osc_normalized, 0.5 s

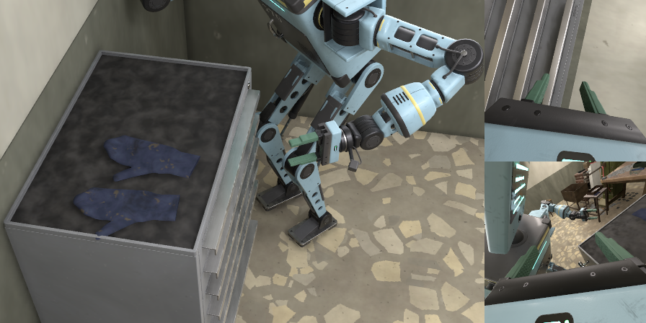R 409 -93 394, -36 89 -29, 93 32 -18, 110. L 412 460 99, 97 -25 -2, 2 1 100, 60. Camera 1242 1471 1382, -39 -59 -71, -83 56 -1

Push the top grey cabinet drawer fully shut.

[0.000, 0.000, 0.000, 0.000, 0.000, 0.000, -1.00, -0.005, 0.006, 0.003, 0.000, 0.000, 0.000, -0.09]
